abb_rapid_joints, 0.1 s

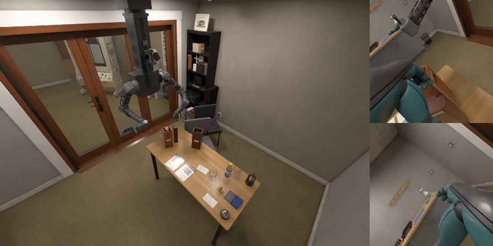R joints -36 10 -5 113 97 101 14, 234 -472 427, 57 -82 2, -82 -57 1, 96, tips 15 -31 111, 21 124 112, 4 124 113, -13 125 109. L joints 19 41 -40 109 78 -80 -70, 367 127 370, 0 -1 -100, 35 94 -1, 78, tips 15 -1 124, 21 -93 125, 4 -93 125, -12 -94 122. Torso joints 754. Base. Camera 1422 -969 1465, -51 60 -62, 76 65 1
T_ROB_R: MoveAbsJ [-35.8,10.2,-5.3,113.0,96.8,101.2,14.0], vmax, fine, tool0;
T_ROB_R: g_MoveTo 96.0;
T_ROB_R: Set_thumb [15.2,-31.0,111.5];
T_ROB_R: Set_index [20.9,124.0,112.1];
T_ROB_R: Set_middle [4.1,124.2,113.2];
T_ROB_R: Set_ring [-12.8,125.1,109.3];
T_ROB_L: MoveAbsJ [18.5,40.8,-40.5,108.6,77.7,-80.2,-69.5], vmax, fine, tool0;
T_ROB_L: g_MoveTo 77.6;
T_ROB_L: Set_thumb [15.1,-0.6,124.2];
T_ROB_L: Set_index [21.0,-93.2,125.0];
T_ROB_L: Set_middle [4.1,-93.2,125.5];
T_ROB_L: Set_ring [-12.5,-94.1,121.8];
Set_torso [753.8];
Set_base [0.0,0.0,0.0];

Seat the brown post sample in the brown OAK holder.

T_ROB_R: MoveAbsJ [-35.6,10.1,-5.3,112.9,96.7,101.3,14.0], vmax, fine, tool0;
T_ROB_R: Set_thumb [15.2,-30.9,111.5];
T_ROB_R: Set_index [21.1,123.8,111.8];
T_ROB_R: Set_middle [3.9,124.6,113.0];
T_ROB_R: Set_ring [-12.5,125.6,109.1];
T_ROB_L: MoveAbsJ [18.5,40.8,-40.4,108.7,77.8,-80.1,-69.6], vmax, fine, tool0;
T_ROB_L: g_MoveTo 77.8;
T_ROB_L: Set_thumb [15.2,-0.5,124.0];
T_ROB_L: Set_index [21.0,-94.0,124.9];
T_ROB_L: Set_middle [4.1,-93.0,125.3];
T_ROB_L: Set_ring [-12.5,-93.9,121.8];
Set_base [-1.8,-8.1,-4.0];
